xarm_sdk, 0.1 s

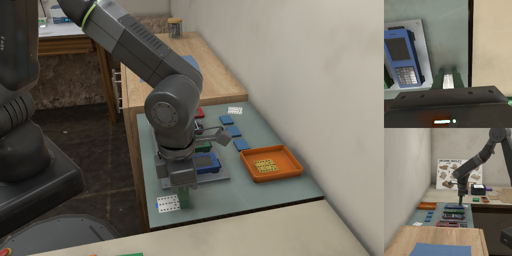R 242 -457 13, 5 -3 -100, -55 -83 0, 20. Camera -47 -774 469, 59 59 -55, 70 -71 -1
arm.set_servo_cartesian([241.7, -457.0, 12.5, -180.0, -3.2, -33.5])
arm.set_gripper_position(157)

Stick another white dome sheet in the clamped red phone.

arm.set_servo_cartesian([233.2, -450.7, 11.0, -179.9, -3.1, -33.5])
